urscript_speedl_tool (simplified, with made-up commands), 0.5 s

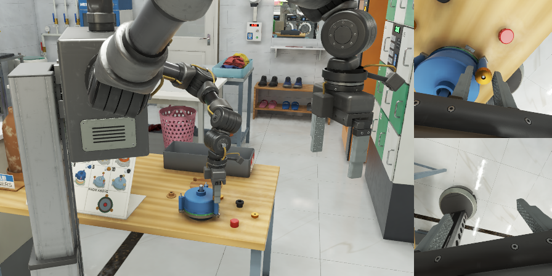R 223 259 649, 0 100 0, 26 0 -96, 110. L 38 667 1279, 0 100 -1, 11 -1 -99, 33. Base. Camera 765, 0 33 94, 100 -1 0

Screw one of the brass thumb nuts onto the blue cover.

right: speedl(in_tool([0.000, 0.000, 0.000, 0.00, 0.00, 0.00]), a=5)
right: rq_move(0)
left: speedl(in_tool([-0.001, 0.000, 0.000, 0.00, 0.01, -2.14]), a=5)
left: rq_move(177)
set_base([0.000, 0.000, 0.000])
